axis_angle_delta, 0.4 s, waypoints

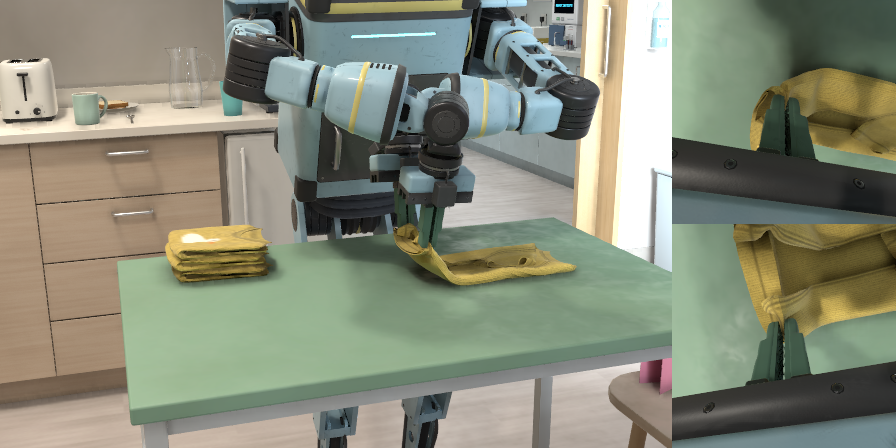R 473 -62 84, -20 -6 -98, -1 100 -6, 4. L 364 -59 83, 21 -4 -98, 1 100 -4, 2. Base. Camera 1698 -567 469, -93 26 -26, 28 96 -2

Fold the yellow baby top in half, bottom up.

right position: 0.0 3.3 2.7; rotation: -0.99 0.04 0.14 2.8; gripper: 0.6
left position: -0.1 3.3 2.7; rotation: -0.99 0.00 -0.17 3.0; gripper: 0.0
base: 0.0 0.0 0.0
